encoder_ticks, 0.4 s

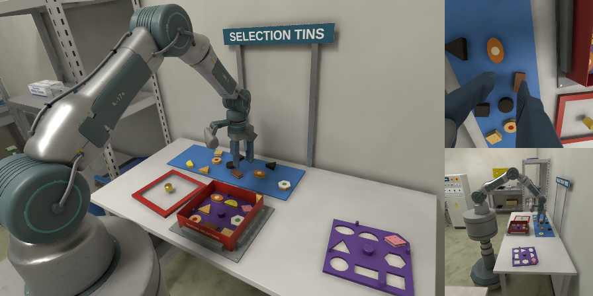R joints 12 55 83 3 47 -65, 636 -125 63, -7 5 -100, -77 64 9, 44. Torso joints 231. Base. Camera -177 -444 611, 80 37 -48, 36 -93 -11
2190,2670,2994,2080,2578,1312,44,231,0,0,2048

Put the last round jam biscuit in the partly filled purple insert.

2098,2704,2929,2090,2599,1392,44,231,0,0,2048
